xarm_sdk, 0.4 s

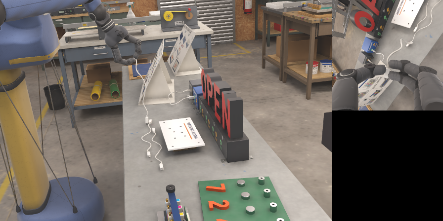R 589 -471 283, 51 5 -86, -79 -37 -49, 4, tips 0 -15 158, 15 11 159, -15 12 160. Base. Camera 569 -2105 673, 8 93 -37, 99 -12 -8
arm.set_servo_cartesian([589.1, -471.4, 283.2, -150.4, -8.3, -69.6])
arm.set_gripper_position(24)
arm.move_thumb(0.0, -15.2, 158.3)
arm.move_index(15.2, 11.2, 158.7)
arm.move_middle(-15.2, 11.9, 160.4)
base.move(0.0, 0.0, 0.0)

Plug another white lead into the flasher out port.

arm.set_servo_cartesian([598.5, -484.4, 328.2, -144.6, 6.4, -90.3])
arm.set_gripper_position(0)
arm.move_thumb(0.0, -2.5, 149.9)
arm.move_index(15.2, 2.9, 154.0)
arm.move_middle(-15.2, -0.8, 154.0)
